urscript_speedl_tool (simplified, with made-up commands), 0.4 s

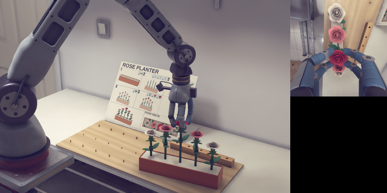R 124 581 1216, 3 100 1, 43 -2 90, 20, tips 21 -17 144, 18 19 145, -18 20 145, -18 -21 145. Base. Camera 802, 0 37 93, 100 0 0

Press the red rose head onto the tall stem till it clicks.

speedl(in_tool([0.000, 0.000, 0.000, 0.00, 0.00, 0.00]), a=5)
rq_move(203)
set_thumb([-0.001, -0.009, 0.001])
set_index([0.000, 0.007, 0.000])
set_middle([0.000, 0.005, 0.001])
set_ring([0.000, -0.005, 0.001])
set_base([0.000, 0.000, 0.000])
